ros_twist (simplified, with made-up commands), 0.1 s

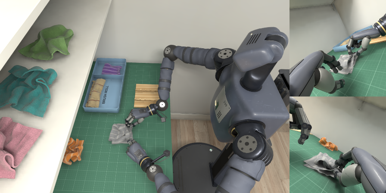R 540 -64 806, 54 35 -77, 76 19 62, 0, tips 16 45 120, 22 56 124, 6 56 122, -10 40 64, -21 39 58. L 500 72 828, 24 -51 -82, -65 54 -53, 22, tips 15 -28 125, 24 -66 125, 6 -65 125, -10 -40 66, -21 -39 59. Base. Camera 427 546 1840, 3 -63 -78, -100 -5 0

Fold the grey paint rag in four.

right_twist: {linear: {x: 0.015, y: -0.004, z: -0.001}, angular: {x: 0.00, y: 0.00, z: -0.03}}
right_gripper: {position: 0.000}
right_thumb: {thumb_x: -0.002, thumb_y: -0.023, thumb_z: 0.023}
right_index: {index_x: 0.000, index_y: 0.000, index_z: 0.000}
right_middle: {middle_x: 0.008, middle_y: 0.001, middle_z: 0.010}
right_ring: {ring_x: 0.000, ring_y: -0.001, ring_z: -0.010}
right_little: {little_x: 0.000, little_y: 0.000, little_z: 0.000}
left_twist: {linear: {x: 0.000, y: 0.000, z: 0.000}, angular: {x: 0.00, y: 0.00, z: 0.00}}
left_gripper: {position: 0.022}
left_thumb: {thumb_x: 0.000, thumb_y: 0.000, thumb_z: 0.000}
left_index: {index_x: 0.000, index_y: 0.000, index_z: 0.000}
left_middle: {middle_x: 0.000, middle_y: 0.000, middle_z: 0.000}
left_ring: {ring_x: 0.000, ring_y: 0.000, ring_z: 0.000}
left_little: {little_x: 0.000, little_y: 0.000, little_z: 0.000}
cmd_vel: {linear: {x: 0.000, y: 0.000}, angular: {z: 0.00}}
